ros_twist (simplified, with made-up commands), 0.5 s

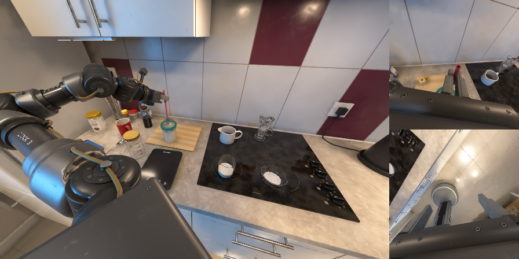R 409 -287 350, 0 0 -100, 0 -100 0, 110. L 390 628 269, 86 24 -45, 26 -96 0, 7. Base. Head 50 36. Camera 106 67 520, 52 62 -59, 77 -64 0

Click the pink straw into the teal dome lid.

right_twist: {linear: {x: 0.000, y: 0.000, z: 0.000}, angular: {x: 0.00, y: 0.00, z: 0.00}}
right_gripper: {position: 0.110}
left_twist: {linear: {x: 0.000, y: -0.001, z: -0.153}, angular: {x: 0.00, y: 0.00, z: 0.00}}
left_gripper: {position: 0.004}
cmd_vel: {linear: {x: 0.000, y: 0.000}, angular: {z: 0.000}}
head: {pan: 0.00, tilt: 0.00}
